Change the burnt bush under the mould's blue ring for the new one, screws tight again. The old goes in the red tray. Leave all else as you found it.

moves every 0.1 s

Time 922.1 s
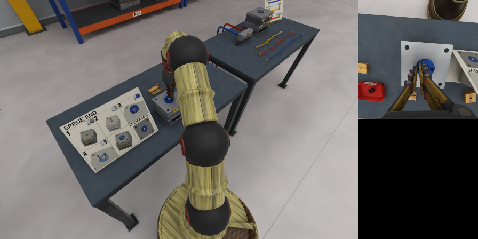C552 R488687442500600501426501433005e505566351

R500498497500559501500
R500498497500559501500
R499498497500559501500
R499498498500559501500
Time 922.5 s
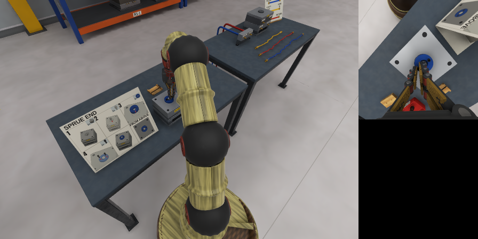C552 R489687442501600501400501499005e505566351

R499498498500559501500
R499498498500559501500
R499498498500559501500
R499498498500559501500
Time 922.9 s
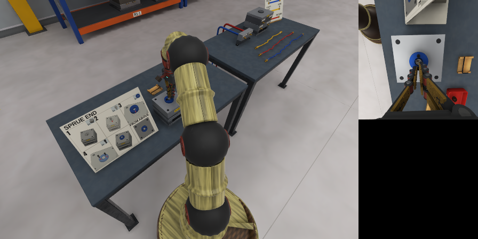C552 R488687442501600500440500580005e505566351

R499498498500560501500
R499498498500559501500
R499498498501559501500
R499498498501559500500
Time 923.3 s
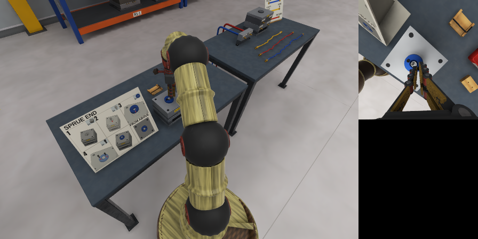C552 R488687442500600500520500598005e505566351

R499498499500559500500
R499498499500546501500
R500498498500524501500
R500498498
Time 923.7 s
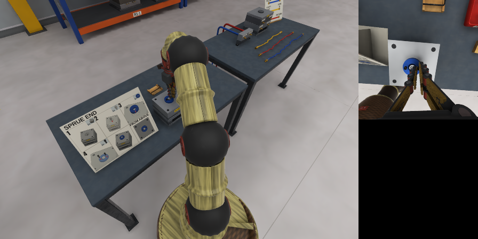C552 R488687442500600500566500575005e505566351

hold
hold
R500498498500500500510
hold
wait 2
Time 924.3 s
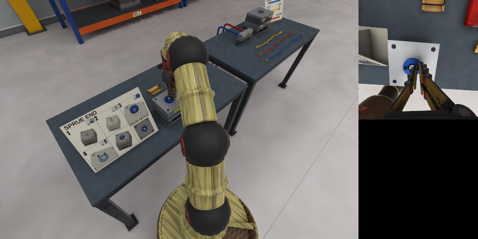C552 R488687442500600500566500575007e505566351

hold
hold
R501498499500488500500
R501497499500465500500
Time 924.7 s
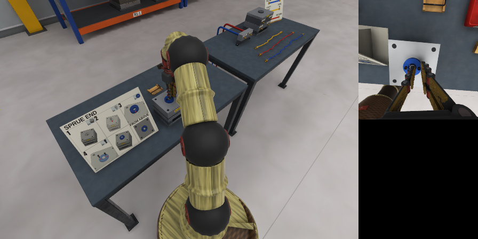C552 R488687442500600500562500578016e505566351

R501496498501448499500
R500496498501442499500
R500496498500441500500
R501497499500441500500
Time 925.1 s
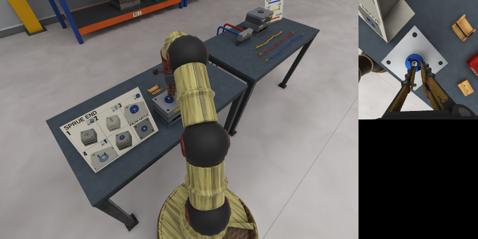C552 R488686442500600500489500599016e505566351

R501498500500442500500
R501499499500442499500
R500498499500441499500
R500498499500441499500
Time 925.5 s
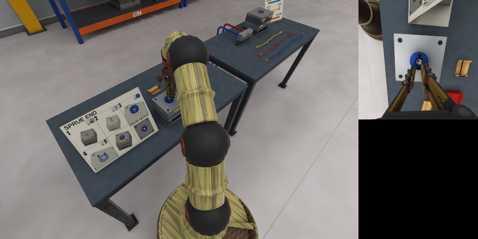C552 R489686442500600500419500559016e505566351

R500498499500441500500
R500498499500441500500
R500498499500441500500
R500498499500441499500
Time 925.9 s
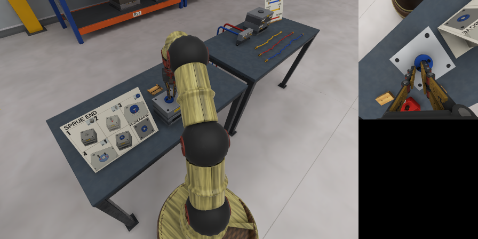C552 R488686442500600500400500490016e505566351

R500498499500442499500
R500498498500442499500
R500498498500441500500
R500498498500441500500
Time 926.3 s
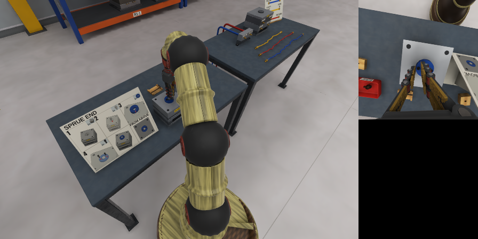C552 R488686442500600500449500414016e505566351

R500498499500441500500
R499498499500441499500
R499498498500441499500
R499498498500442500500
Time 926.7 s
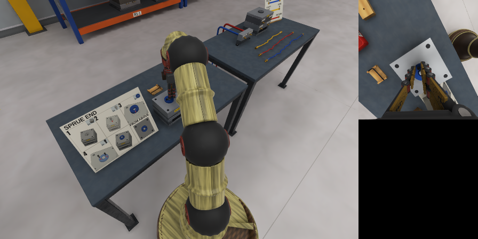C552 R488686443501600500530500405016e505566351

R500498498500442500500
R500499498500441500500
R500500498500446500500
R500500498500457500500
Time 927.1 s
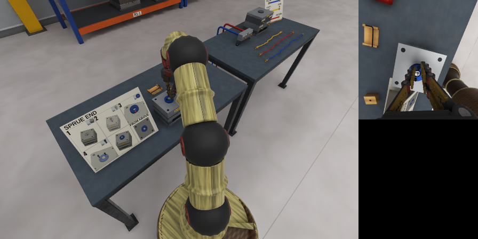C552 R488686442500600500586500448016e505566352

R500500498501472500484
R500499498501486500500
R500498498500496500500
hold
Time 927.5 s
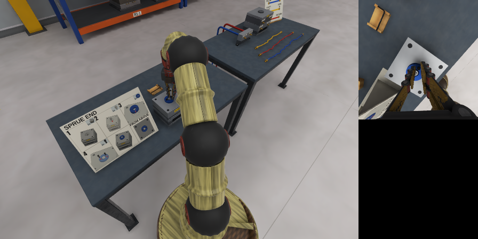C552 R488687442500600500598500481016e505566351

hold
hold
R500498498
hold
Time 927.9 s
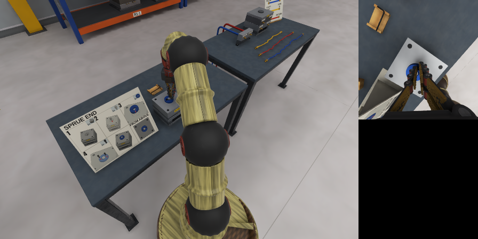C552 R488687442500600500598500480006e505566351

hold
hold
R500498498500507500500
R500498498500519500500
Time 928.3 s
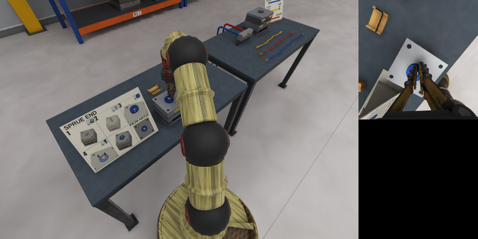C552 R488687442501600500596500474005e505566351

R500498498500534500500
R500498498500548501500
R500498498500556501500
R500498498500559501500
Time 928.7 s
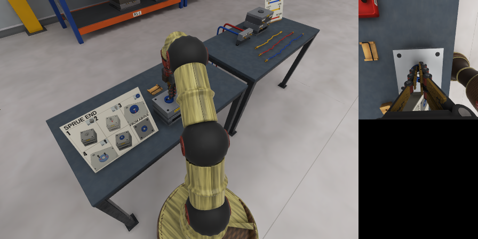C552 R488687442500600500567500426005e505566351

R500498498500559500500
R500498498500560500500
R500498498500560500500
R500498498500559501500
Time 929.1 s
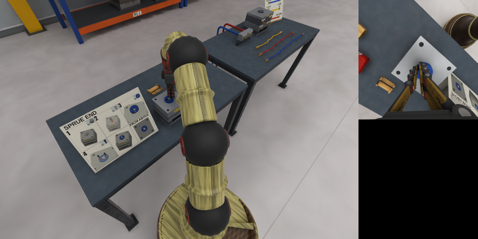C552 R488687443501600500479500402005e505567351

R500498497500559501500
R500498497501559501500
R500498497500560500500
R500498497500560501500
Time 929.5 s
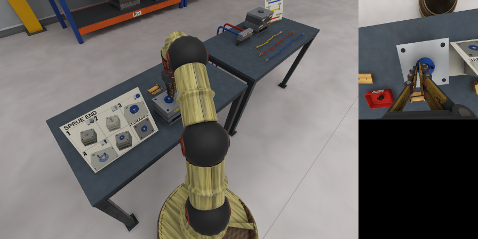C552 R488687442501600500414501450005e505566351

R500498497500559501500
R499498497500559501500
R499498498500559501500
R499498498500559501500
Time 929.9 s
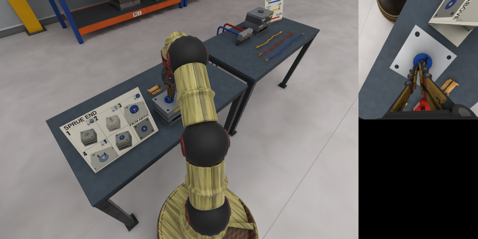C552 R489687442500600500405500530005e505566351

R499498498500559501500
R499498498500560501500
R499498498500560501500
R499498498500559500500
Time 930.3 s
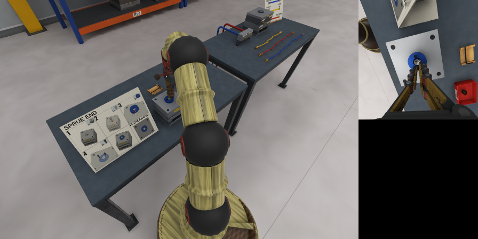C552 R488687442500600500459500591005e505566351

R499498498500559500500
R499498498501559500500
R499498498501559501500
R499498498501558501500
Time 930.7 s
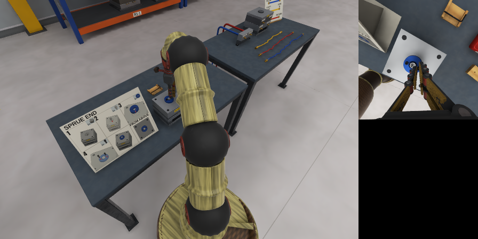C552 R488687442500600500540500592005e505566351

R500498499500546501500
R500498498500524500500
R500498498500507500500
hold
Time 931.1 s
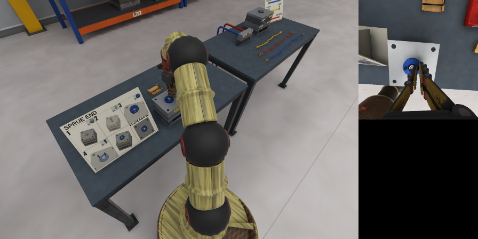C552 R488687442500600500566500575005e505566351

hold
R500498498500500500510
hold
hold
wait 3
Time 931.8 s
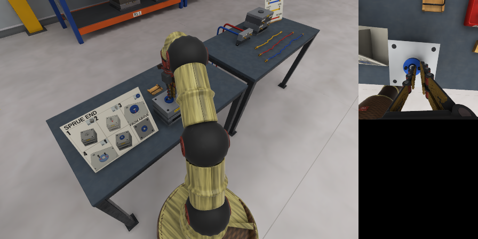C552 R488687442500600500566500575015e505566351

hold
hold
R500498499500488500500
R500497498500465500500
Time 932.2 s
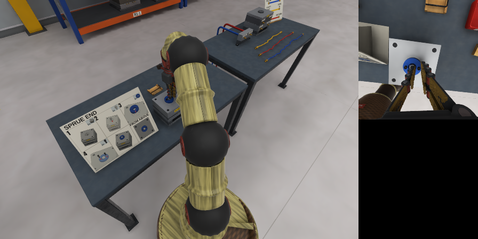C552 R488687442500600500557500582016e505566351

R501497498500448500500
R501496498500442500500
R501497499500441500500
R501497499500441500500
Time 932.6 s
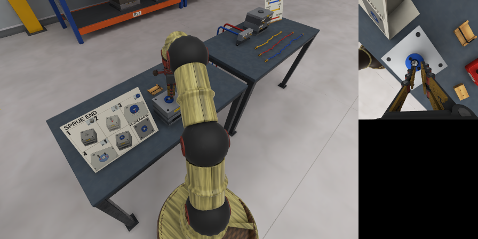C552 R488686442500600500489500599016e505566351

R501498499500442499500
R500498499500442499500
R500498499500441500500
R501498499500441500500
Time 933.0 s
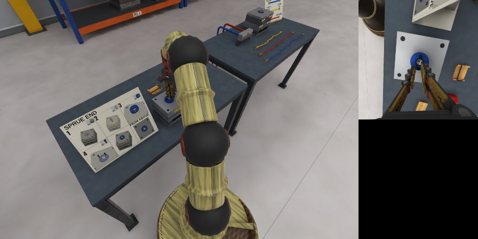C552 R489686442500600500414500550016e505566351

R501498499500441500500
R500498499500441500500
R500498499500441500500
R500498499500441499500
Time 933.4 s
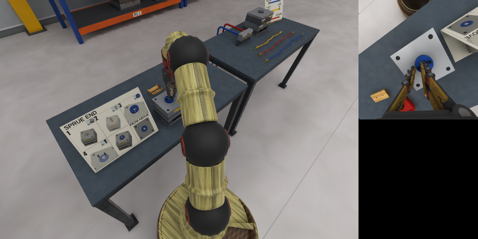C552 R489686443500600500405500470016e505566351

R500498499500442499500
R499498499500442500500
R499498498500441500500
R500498498500441500500
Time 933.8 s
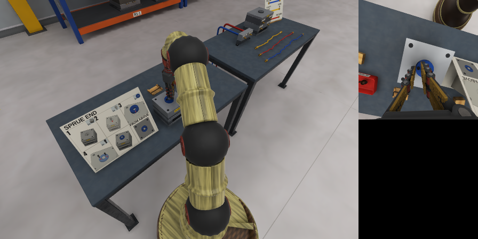C552 R488686443500600500449500414016e505566351

R500498498500441500500
R500498499500441500500
R499498499501441500500
R499498498501442500500
